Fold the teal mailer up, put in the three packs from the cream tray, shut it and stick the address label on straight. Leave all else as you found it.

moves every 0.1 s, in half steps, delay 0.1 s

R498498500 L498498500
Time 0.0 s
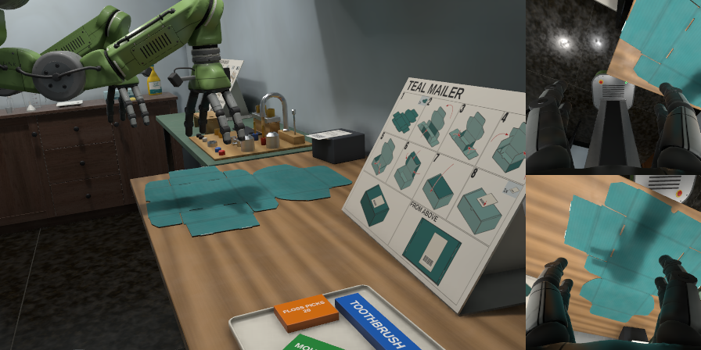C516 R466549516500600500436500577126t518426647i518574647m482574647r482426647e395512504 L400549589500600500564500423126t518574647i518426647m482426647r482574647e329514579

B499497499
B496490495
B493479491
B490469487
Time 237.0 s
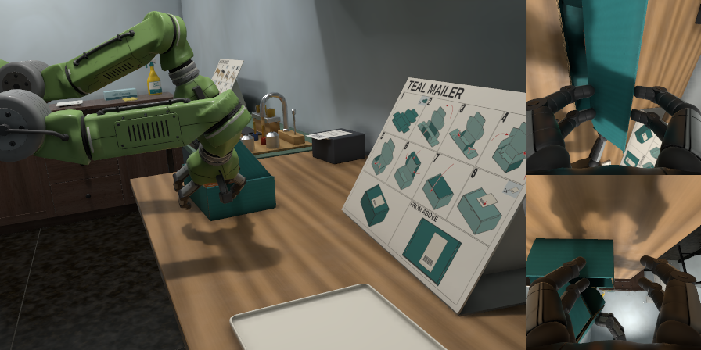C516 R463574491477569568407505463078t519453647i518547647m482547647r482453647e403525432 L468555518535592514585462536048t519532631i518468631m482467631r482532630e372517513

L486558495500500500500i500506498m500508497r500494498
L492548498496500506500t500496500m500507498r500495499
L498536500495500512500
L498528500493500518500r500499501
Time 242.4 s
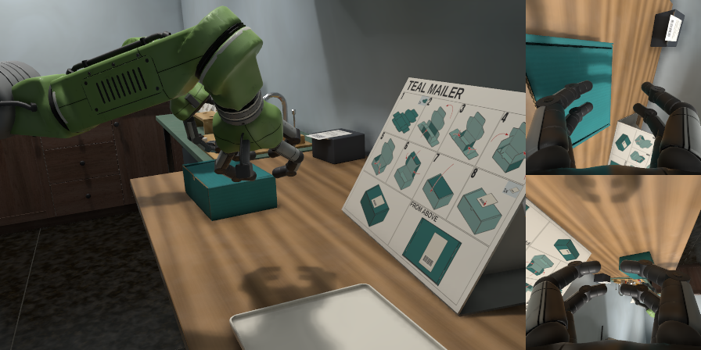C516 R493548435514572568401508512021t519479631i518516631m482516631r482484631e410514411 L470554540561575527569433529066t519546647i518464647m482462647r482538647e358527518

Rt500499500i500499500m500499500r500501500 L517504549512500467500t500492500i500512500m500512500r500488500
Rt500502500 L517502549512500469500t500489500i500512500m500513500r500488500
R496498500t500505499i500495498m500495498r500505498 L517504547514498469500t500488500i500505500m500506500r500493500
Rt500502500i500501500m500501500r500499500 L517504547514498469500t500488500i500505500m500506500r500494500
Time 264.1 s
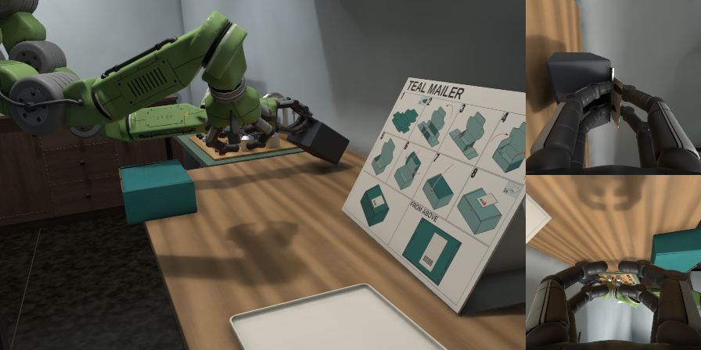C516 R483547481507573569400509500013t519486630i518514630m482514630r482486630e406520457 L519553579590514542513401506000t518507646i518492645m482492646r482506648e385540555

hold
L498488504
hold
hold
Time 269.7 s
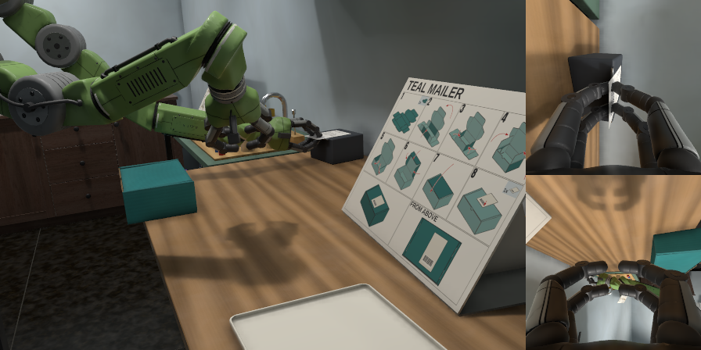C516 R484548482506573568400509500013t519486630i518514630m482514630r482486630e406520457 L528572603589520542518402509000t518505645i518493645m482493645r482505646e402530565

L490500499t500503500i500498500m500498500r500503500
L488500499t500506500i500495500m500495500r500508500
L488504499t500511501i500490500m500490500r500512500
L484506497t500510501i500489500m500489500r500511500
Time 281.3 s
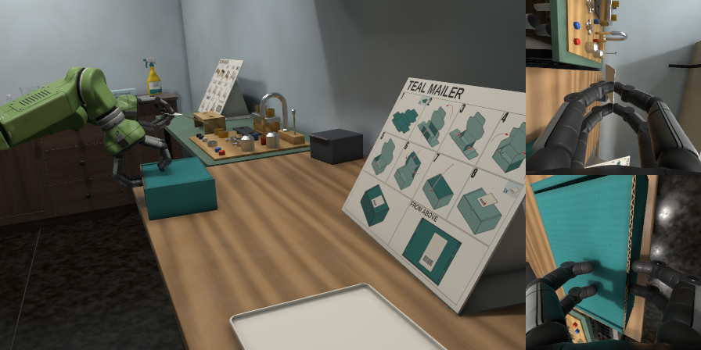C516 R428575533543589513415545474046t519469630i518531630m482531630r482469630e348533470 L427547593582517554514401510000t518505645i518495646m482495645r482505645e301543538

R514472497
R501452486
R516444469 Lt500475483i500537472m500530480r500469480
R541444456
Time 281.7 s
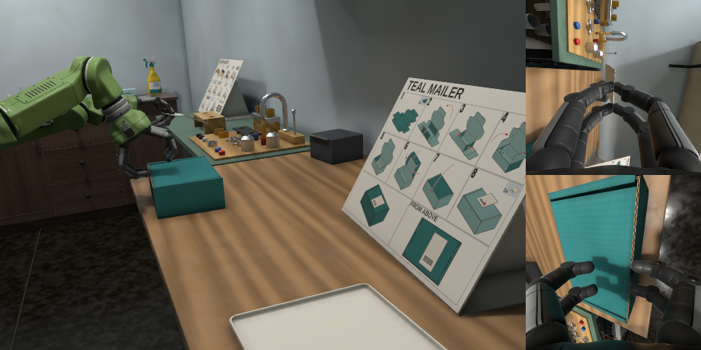C516 R431568531544589513415546474046t519469630i518531630m482531630r482469630e350531470 L427547593582517554514401510000t518505645i518495646m482495645r482505645e301543538

R557446449
R559448448502500504500 L500500494i500536473
R553462455517496515500 L502500466500506500500
R544476461530492528500 L504500434500512498500
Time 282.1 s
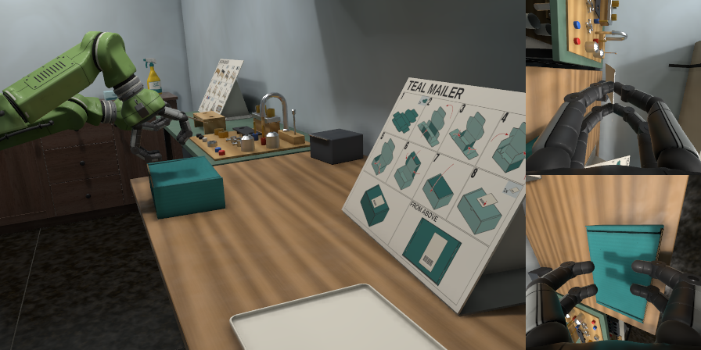C516 R444557520539590519413542476046t519469630i518531630m482531630r482469630e359526468 L427548590583517553515402509000t518505645i518495646m482495645r482505645e300543538

R536484466538492534500 L505498420502516498500
R532488470540490534500 L505500418502516498500
R531492474540490536500 L505500420500516498500
R531494476540490536500 L505500422500516498500
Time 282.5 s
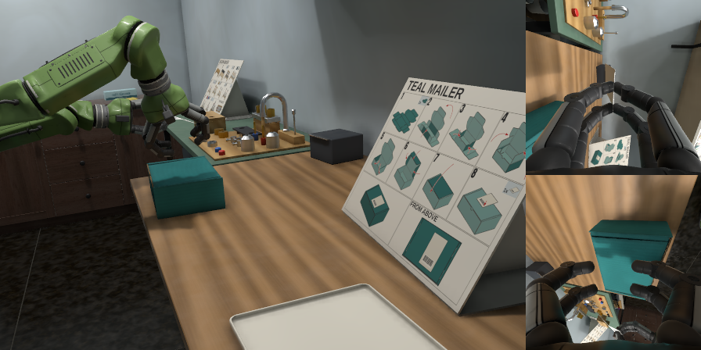C516 R451554514512588547405525479046t519469630i518531630m482531630r482469630e372519462 L429548572589516543514401507000t518505645i518495646m482495645r482505645e297544534

R531496476542490536500 L507500421502516498500
R529496478538490532500 L507502419502516498500
R515494485523494519500 L505502420500516498500
L504500426500516498500
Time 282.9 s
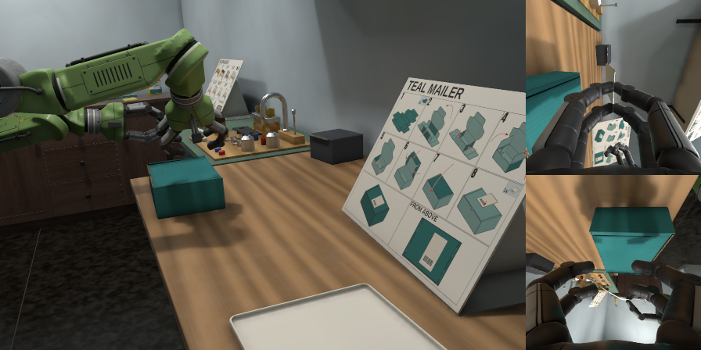C516 R457553510491574567403509476046t519469630i518531630m482531630r482469630e385512457 L431548556593515534514401505000t518505645i518495646m482495645r482505645e295545532

R494498500502500500500 L499498456
R494496502500500500500
L498498500
hold
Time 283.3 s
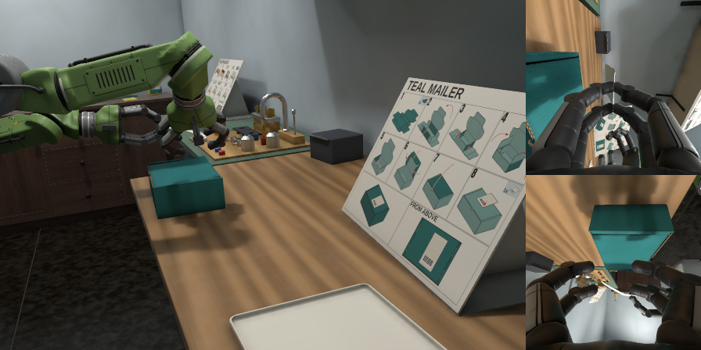C516 R457553510490573568403509476046t519469630i518531630m482531630r482469630e386511456 L431548548595514529513401504000t518505645i518495646m482495645r482505645e295545531

L498500500500502500500
hold
R505502520t500507500i500495500m500495500r500505500 L501500484
R521512555t500513500i500489500m500489500r500511500 L509500455
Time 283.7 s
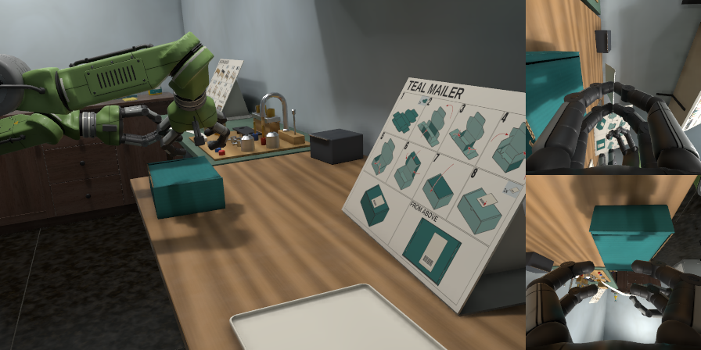C516 R458553512490573568403509476044t519470630i518530630m482530630r482470630e387511457 L432548546595514528513401504000t518505645i518495646m482495645r482505645e295545531

R525514559500498500500t500513500i500488500m500488500r500512500 L516504437500498500500
R514506531t500509500i500488500m500488500r500512500 L520508431
R502500508t500505500i500495500m500495500r500505500 L516518437
Rt500503500i500495500m500495500r500505500 L509534451
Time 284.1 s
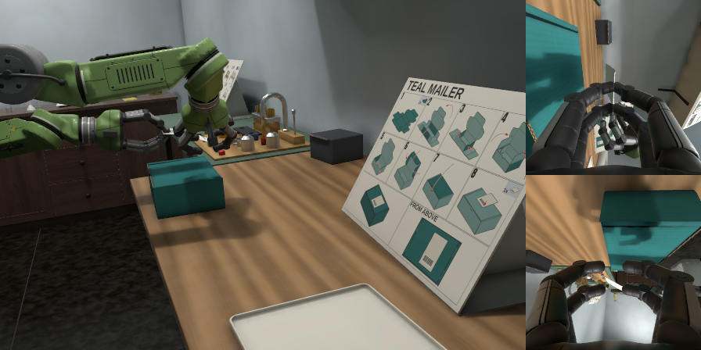C516 R462556519489572568403508475018t519484630i518517631m482517630r482483631e392507461 L436551533595514529514401504000t518505645i518495646m482495645r482505645e300544527

Rt500495500i500497499m500497499r500504499 L502534472
Rt500501497i500488495m500488495r500512495 L497518490
Rt500502500i500499500m500499500r500501500
Rt500506498i500494498m500495498r500505498
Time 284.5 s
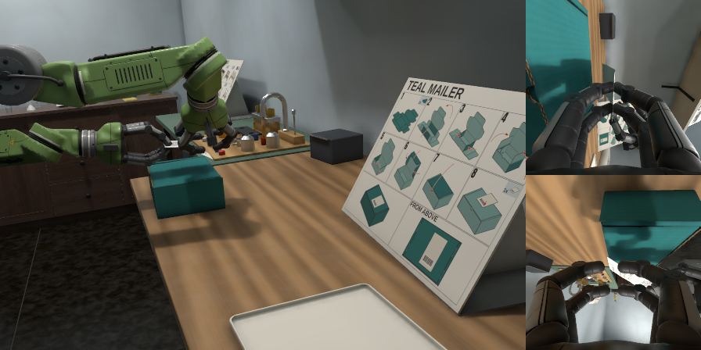C516 R461556519489573568403509475010t519484629i518510628m482510628r482491628e392508461 L437556529595514529513401504000t518505645i518495646m482495645r482505645e301544526

Rt500500502i500504503m500504503r500495503
Rt500500501m500503502
R494498502i500504502r500496502
R489502525 L496506502498498504500
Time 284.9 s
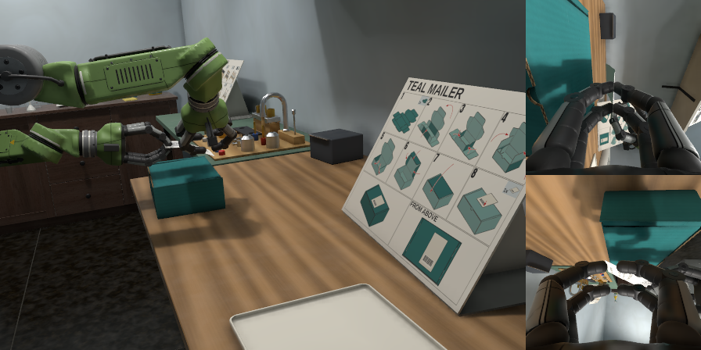C516 R461556520489573568403508476012t519485630i518513631m482513630r482486631e392508461 L437556529595514529514401504000t518505645i518495646m482495645r482505645e301544526

R483506547500502500500 L494516504497498510500
R481508557 L494520506497498512500t500475483i500537472m500530481r500469481
R481510557500502498500 L494518504495498512500
R483512549500502498500 L496514502495500514500
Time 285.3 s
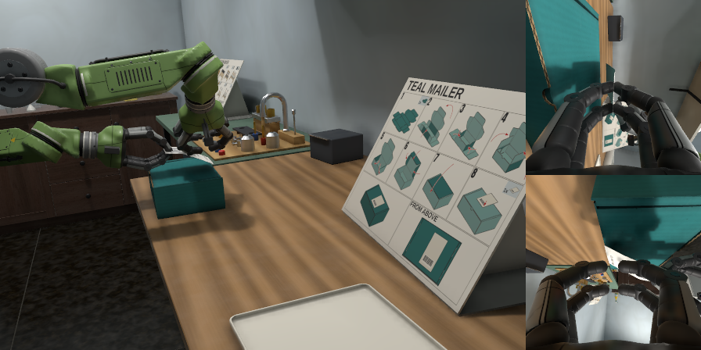C516 R459558529490573568403508476013t519486630i518514631m482514630r482486631e391509465 L436560530593521530520402506000t518505645i518495646m482495645r482505645e302544526

R484516539 L496510500495500516500
R488518531 L494506498495500516500
R491522523 L494506498495500516500
R491526519 L496504500495500516500
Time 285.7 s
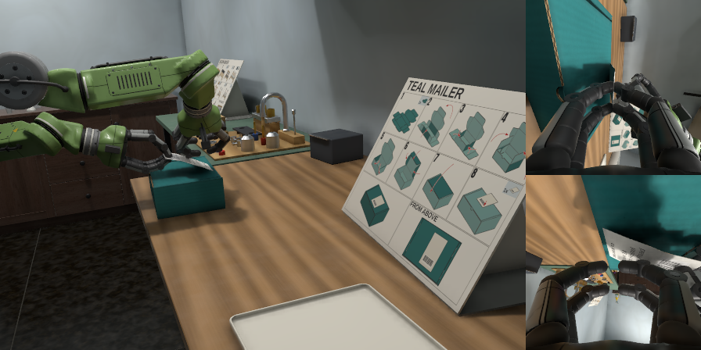C516 R456563538490573568403509477013t519486630i518514631m482514630r482486631e389511469 L435563529589535529533406511000t518505645i518495646m482495646r482505646e303543526

R491524517 L496502500495500516500
R495512510 L496500498
R496502504
R496498500
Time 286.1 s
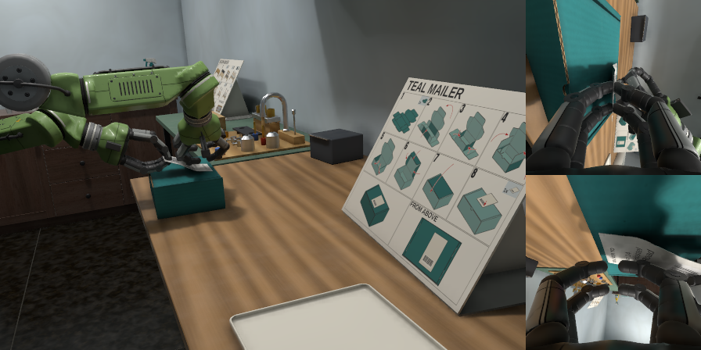C516 R456566541490573568403509477013t519486630i518514631m482514630r482486631e389511471 L435564529586542528540409513000t518505645i518495646m482495646r482505646e305542526

hold
R496500500t500498500i500502500m500502500r500498500 Lt500480488i500530480m500524486r500476486
R498510500 Lt500493497i500511495m500509496r500491496
R498520500 L498496502500500502500t500501500i500499500m500499500r500501500
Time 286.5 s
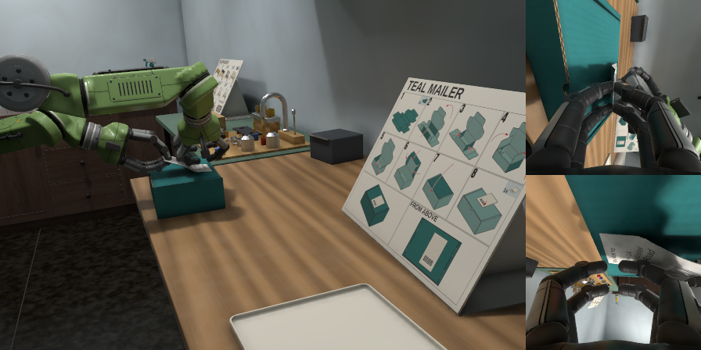C516 R455567540490573568403509477015t519484630i518515631m482515630r482485631e389512471 L435564529586542528540409513000t518505645i518495646m482494646r482505646e305541526

R496524500 Lt500501500i500499500m500499500r500501500
R494526500 L500496502t500502500i500499500m500499500r500502500
R494520500 L498496500498500500500t500502499i500499499m500499499r500501499
L496494500498500502500t500506499i500495498m500495499r500506499
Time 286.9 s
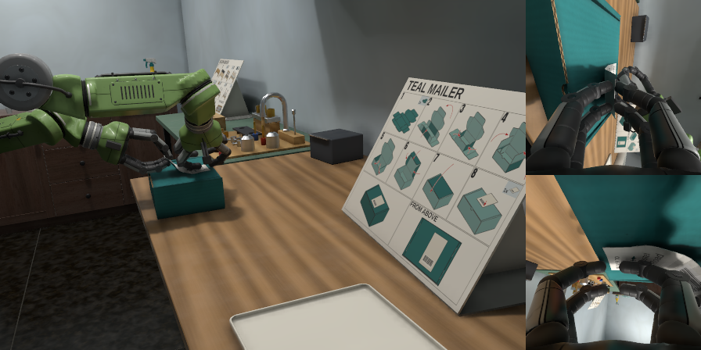C516 R456570541491573568403509477015t519484630i518515629m482516630r482484631e390511471 L435563529586543527541410513002t518508646i518490648m482491647r482508646e305541526

Ri500502502 Lt500507500i500493498m500493499r500509499
Ri500502503 Lt500506501i500494498m500493500r500508500
Lm500496501r500504501
Ri500502504
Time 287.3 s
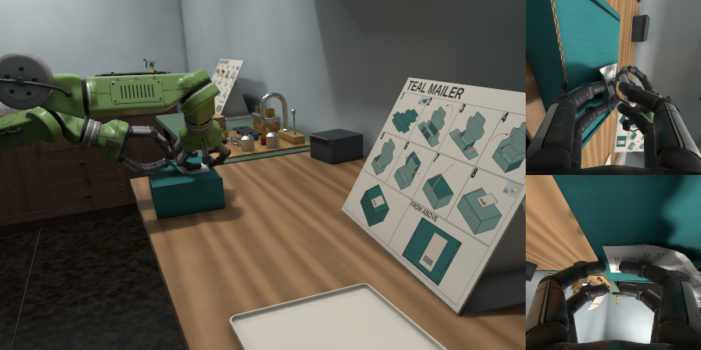C516 R456570541491573568403509477015t519484630i518515628m482516630r482484631e390511471 L435563529586544527542410513017t518515646i518481647m482484646r482515646e305541526

Lt500503501i500499499m500498501r500502501
Rt499501501i500503505 L488500497i500500499
L476500493
Ri500503505 L468498494i500504498
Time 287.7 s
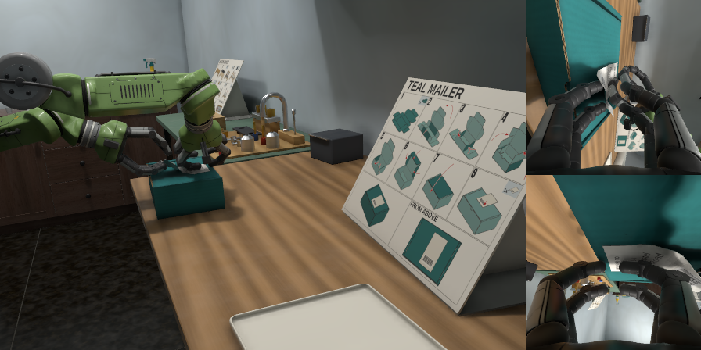C516 R456570541491573568403508477016t518484631i518516629m482516630r482484631e390511471 L433563528586544527542410513025t518517647i518477648m482482647r482517647e304542526

L462496494i500506498
Rt501500499 L454494503500500504500
Ri500501504 L447492513498500508500i500506498
L441492519497498510500i500506497
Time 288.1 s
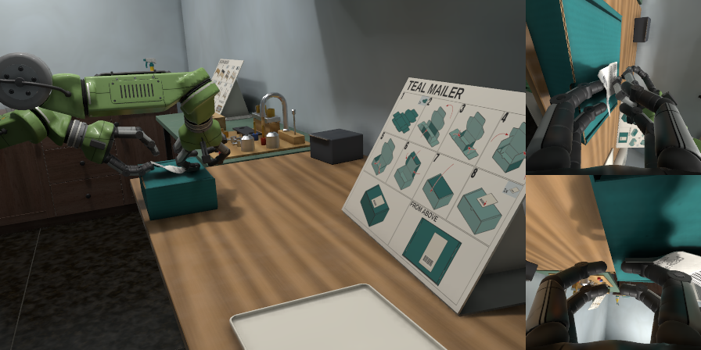C516 R456570540491573568403508478015t519485631i518516630m482516630r482484631e390511471 L424562529585546526544411514021t518518647i518481646m482482647r482517647e296543527

R494516500i500502505 L445490527497498510500i500504498
R496500500 L459482556497500510500
R494484498 L471474586497500510500i500501500
R476472495i500504504 L474470600497500512500i500500501e493500516
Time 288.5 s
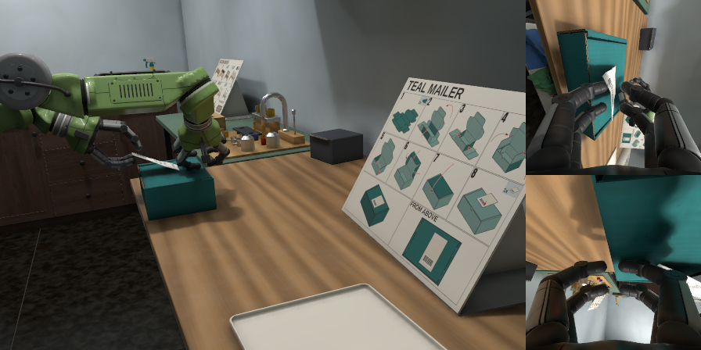C516 R455569540490573568403508477016t519485630i518516634m482516630r482484631e390512471 L414559541581553525550415516017t518518647i518485645m482482647r482517647e289544530

R453470489i500501499 L470466600499502512500
R437484484500500502500i500499497 L468464598499502510500i500499501
R437500484500500504500i500498496 L468466598497500510500i500499501
R451516487500498506500 L472468598497500510500
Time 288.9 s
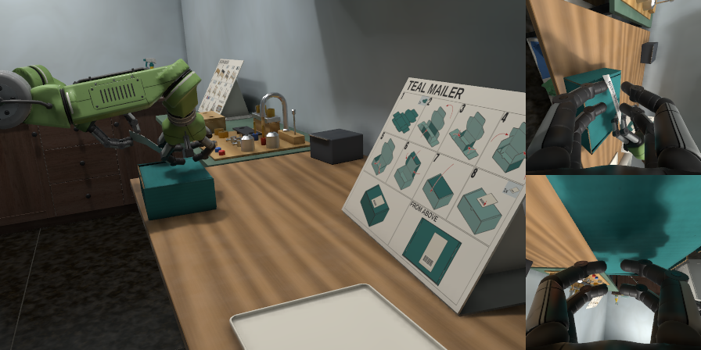C516 R446565538491573568403508478016t519485630i518517633m482516630r482484631e381518468 L409553560577559523557419517018t518518647i518484646m482482647r482517647e289543533

R467526492 L477472591499500510500i500499501
R486530497 L487484559498500508500i500499501
R494530498500500502500
R498516498 L498498500i500499500
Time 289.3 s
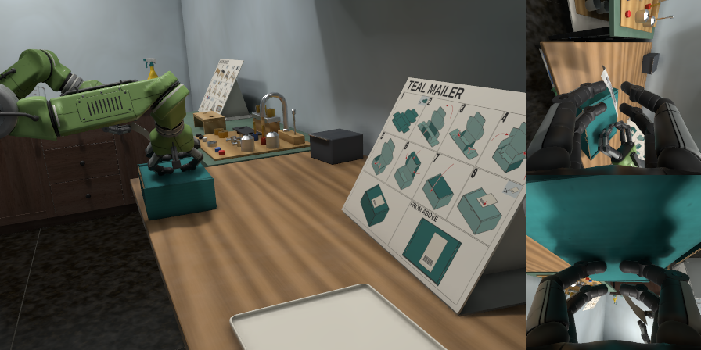C516 R440570537489573568403506477015t519485630i518516629m482516630r482484631e375523466 L405548576574564521562423518020t518518647i518482647m482482647r482517647e293540538

Rt500499501
R496500496
R496486496i500501502
R498470498t499500501
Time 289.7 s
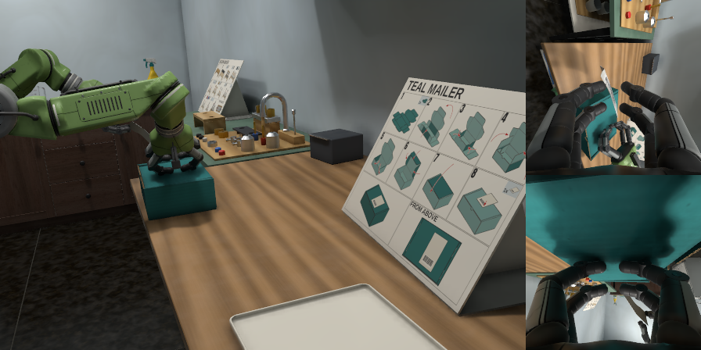C516 R440570536488573567403505477016t519484631i518516630m482516630r482484631e375522466 L405548576573564521562424518020t518518647i518482647m482482647r482517647e293540538

R498462498
R496474498 L494496498
hold
Rt501500500 Li500500499
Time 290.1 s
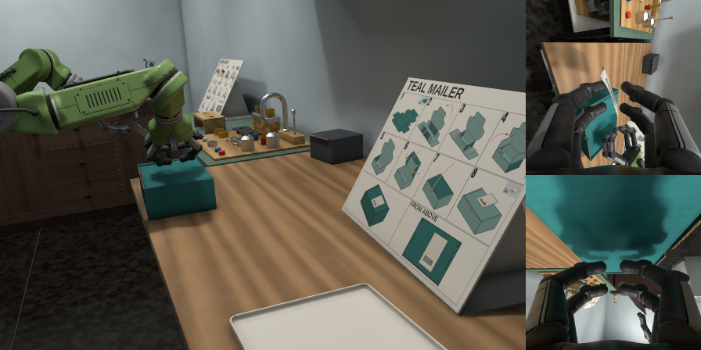C516 R440564536488573568403505477016t518484631i518516631m482516630r482484631e375521466 L405548575574564521562423518020t518518647i518482647m482482647r482517647e293540538

hold
hold
hold
hold
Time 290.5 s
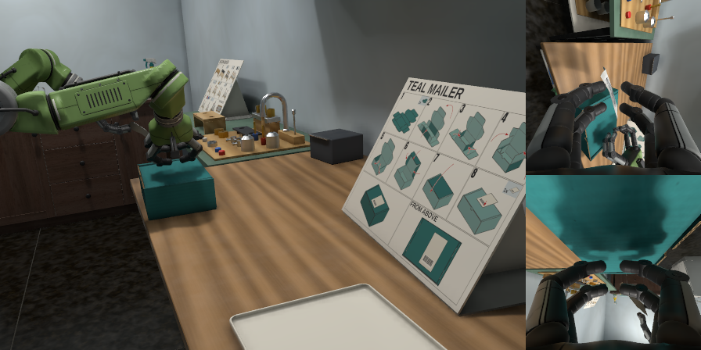C516 R440565536488573568403505477016t519484631i518516631m482516630r482484631e375521466 L405548575573564521562423518020t518518647i518482646m482482647r482517647e293540538

L498500498
hold
Li500500501
hold
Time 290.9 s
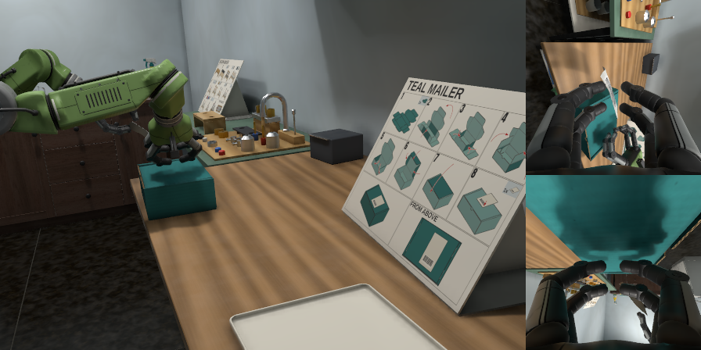C516 R440565536488573568403505477016t519484631i518516631m482516630r482484631e375521466 L405548575574564521562423518020t518518647i518482646m482482647r482517647e293540538

Li500501501
hold
Li500501500
R499488486500500498500t500495500i500505500m500505500r500495500 L496496502t500505500i500496500m500495500r500505500
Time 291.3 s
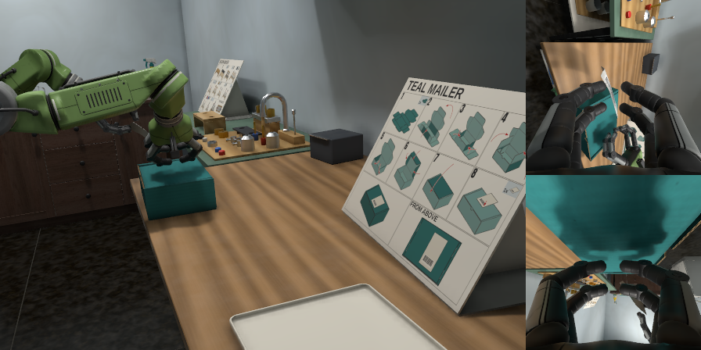C516 R440565536488573568403505477016t519484631i518516631m482516630r482484631e375521466 L405548575574564521562423518020t518518647i518482647m482482647r482517647e293540538

R502464460502500496500t500490500i500510500m500511500r500490500 L490492507t500510500i500488500m500490500r500511500
R503450440502500496500t500486500i500514499m500514500r500486500 L487488511t500512500i500484499m500488500r500512500
R502452428500500496500 L485486511i500485499
R502458424 L486488509i500489499
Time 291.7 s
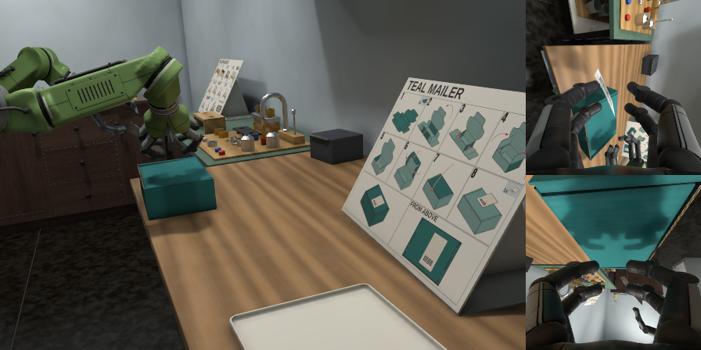C516 R441556524491573568403509478041t519471631i518528631m482528631r482472631e373521460 L403546577574564521562423518045t518529647i518468647m482471647r482529647e293540538

R503464422 L487488511i500494499
R503466420i500501500 L487488513
R503466420 L487488511i500501500
R500472434 L488490509i500502500
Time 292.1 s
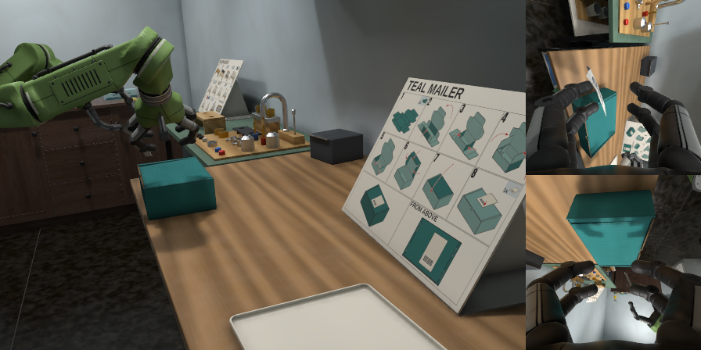C516 R442549507491573568403509478046t519469631i518531630m482530631r482470631e372518454 L400544580574564521562423518052t518531647i518463646m482470647r482530647e292540539

R498486466500498500500 L492494504i500504501
R498496492 Li500504501
Li500504501
Li500504500
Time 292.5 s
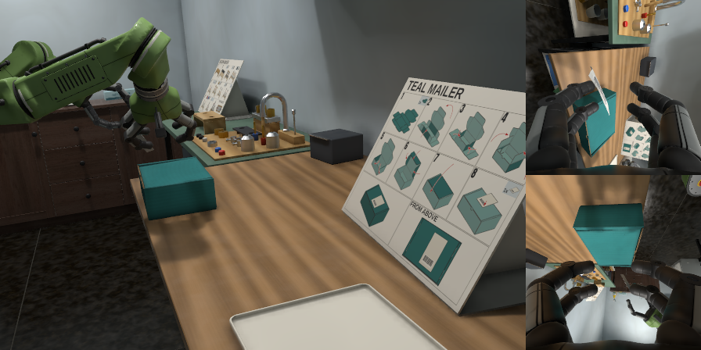C516 R442547503491573568403509477046t519469631i518531630m482530631r482469631e372517452 L400543580574564521562423518048t518531647i518467647m482470647r482530647e292540539

R498498500
Li500503500
Li500502500
hold
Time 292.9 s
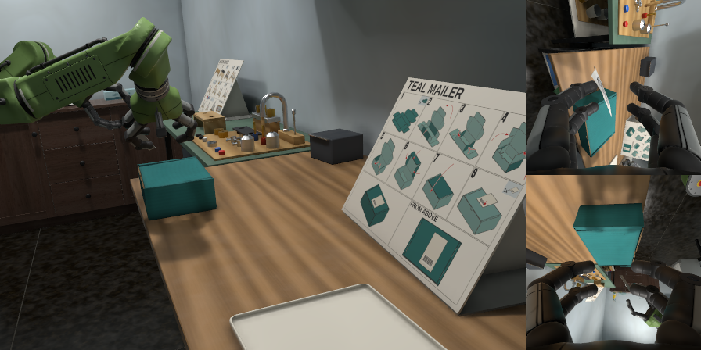C516 R442547503491573568403509477046t519469631i518531630m482530631r482469631e372517452 L400543580574564521562423518044t518531647i518470647m482470647r482530647e292540539

hold
R513506511i500499501m500498500r500502500 L501500484508506498500t500498500i500501500m500502500r500498500
R529512522t500506500i500493501m500493500r500508500 L506498466514514495500t500492500m500508500r500492500
R536514526t500510500i500488500m500488500r500512500 L510498457516516493500t500494500i500501500m500505500r500495500
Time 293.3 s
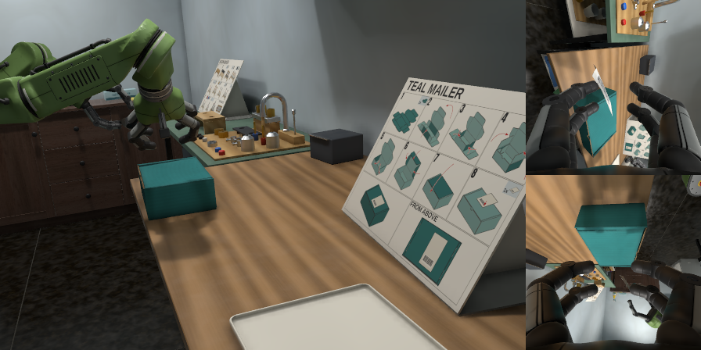C516 R445548505490573568403508477043t519470631i518529631m482529631r482472631e376516453 L401543577576562521561422511041t518528647i518471647m482472647r482528647e290541537

R533516524t500512500i500488500m500488500r500512500 L512498457516514493500t500494498i500511497m500510497r500491497
R533516524500500498500t500510500i500489500m500489500r500507500 L513500453518512493500t500488495i500524492m500520492r500480492
R534514526t500507500i500495500m500495500r500505500 L519500449518512493500t500479491i500535485m500532485r500469485
R534514526500500498500t500500499i500499499m500499499r500501499 L527502444518508493500t500481491i500529486m500528486r500472486
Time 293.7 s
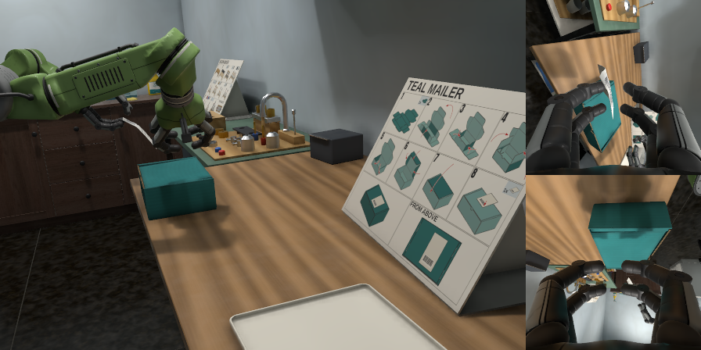C516 R453552511489573568403508476017t519483631i518516631m482516631r482483631e384514456 L405543566580556521558419494005t518513642i518492640m482492640r482508640e287542535

R531514522t500498498i500493497m500493497r500509497 L533504442516504491500t500482492i500523489m500523489r500478489
R519508513t500499500i500498500m500499500r500502500 L537506442514502491500t500490497i500510498m500515495r500485495
Rt500501500i500498500m500498500r500502500 L539506442514500491500t500496501i500501503m500506500r500493500
R496498500500500500500t500508497i500491496m500491496r500508496 L537504442514498491500t500502502i500493504m500498502r500501502
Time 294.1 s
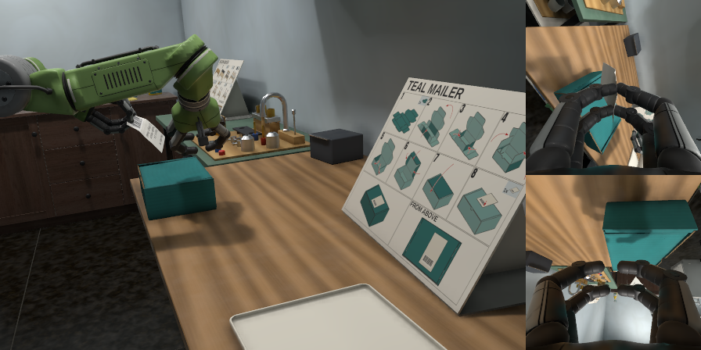C516 R458554514490573568403509476015t519482631i518513630m482513630r482487630e388512458 L413544554584548526553417484000t518510642i518498640m482495641r482506641e289543532

Rt500502500i500501501m500501501r500499501 L535506442514500493500t500505502i500491504m500495502r500505502
Rt500503499i500497499m500498499r500503499 L535508444512500493500t500506502i500490504m500493503r500507503
Rt500499502i500505503m500506503r500495503 L535510444508500494500t500506502i500492503m500492503r500508503
L533516442506500496500t500505502i500491503m500488504r500509503
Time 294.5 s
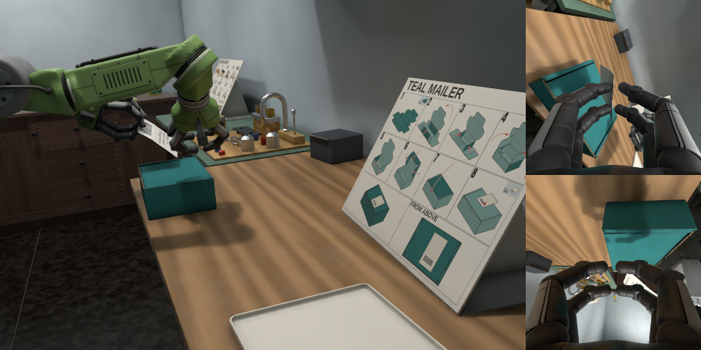C516 R458554514489573568403508476008t519486629i518511629m482511629r482489629e388512458 L422546541586542531549416477012t518515645i518488644m482488644r482512644e295543529

L529518442504500496500m500489503r500507502
Ri500502500 L514510465t500502501m500491502
L501502490m500494502
Lm500497501
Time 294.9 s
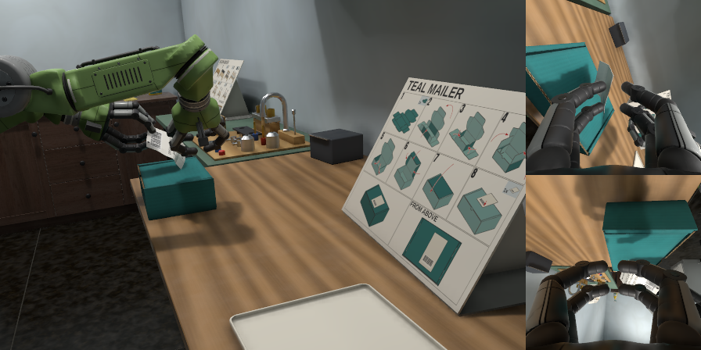C516 R458554514489573568403508476012t519486631i518514631m482514631r482486631e388512458 L426549533586540532548416476021t518519646i518482646m482477647r482519646e298543527

hold
Lm500501500
L498498500t500498500i500504500m500499498r500497500
Lt500489500i500507501m500509499r500494501
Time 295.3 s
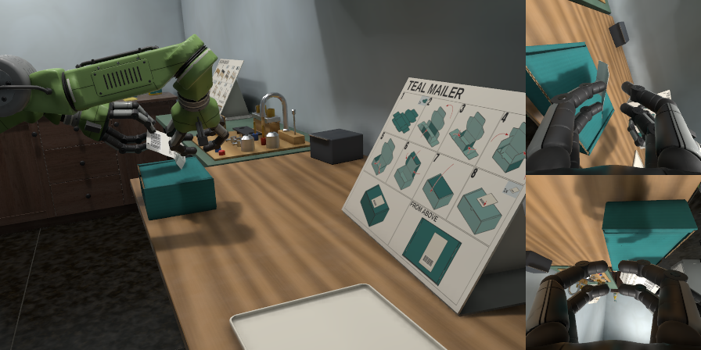C516 R458554514489573568403508476012t519486631i518514630m482514631r482486631e388512458 L426549533586540531548415476021t518519646i518482646m482476648r482519646e298543527

Lm500508501r500494501
Li500508500r500493500
Lr500493499
hold
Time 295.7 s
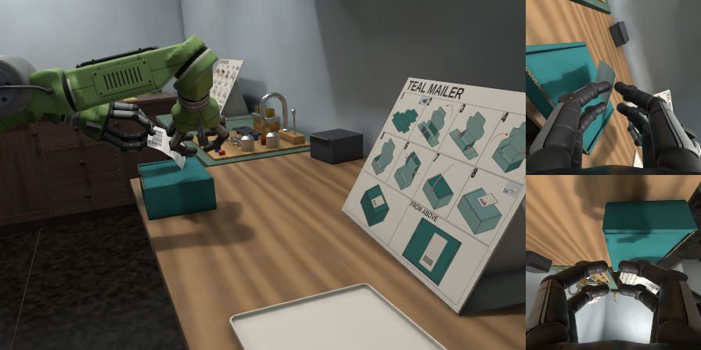C516 R458554514489573568403508476012t519486631i518514630m482514631r482486631e388512458 L426549533586540531548415476001t518508646i518491647m482484648r482511647e298543527

Lr500497500
hold
hold
hold
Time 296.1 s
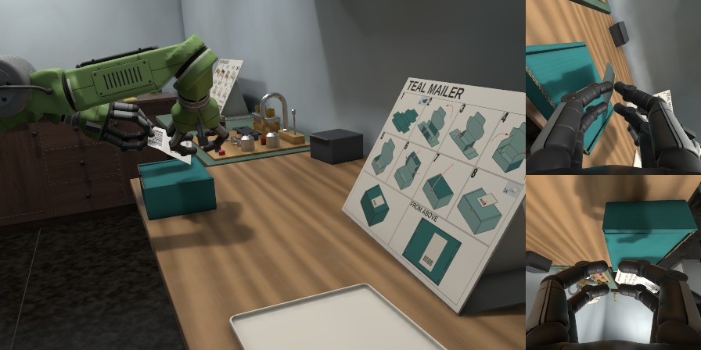C516 R458554514489573568403508476012t519486631i518514630m482514631r482486631e388512458 L426549533586540531548415476000t518508646i518492647m482485648r482508647e298543527

hold
hold
hold
hold
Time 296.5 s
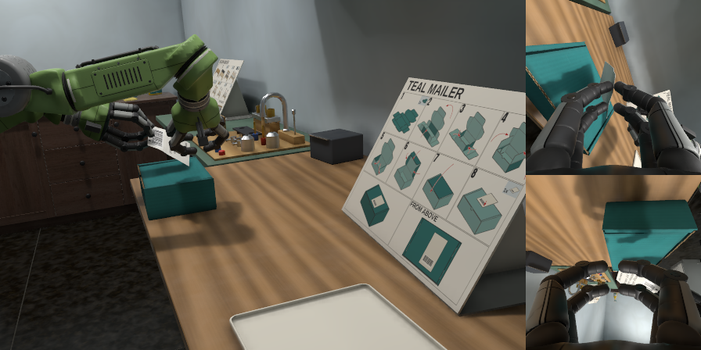C516 R458554514489573568403508476012t519486631i518514630m482514631r482486631e388512458 L426549533586540531548415476000t518508646i518492647m482485648r482508647e298543527

hold
L496498498494498492500
L498500496487494487500
L498500494483494485500
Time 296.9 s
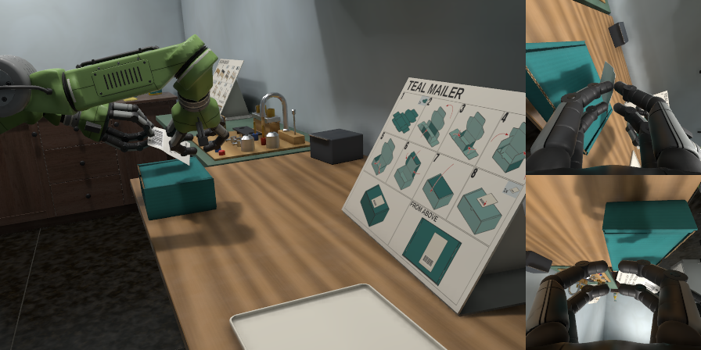C516 R458554514489573568403508476012t519486631i518514630m482514631r482486631e388512458 L426549533587538531545413479000t518508646i518492647m482485648r482508647e298543527

L498498492483496483500
L498500492483496483500
L498502494485494485500
L500506494483494485500
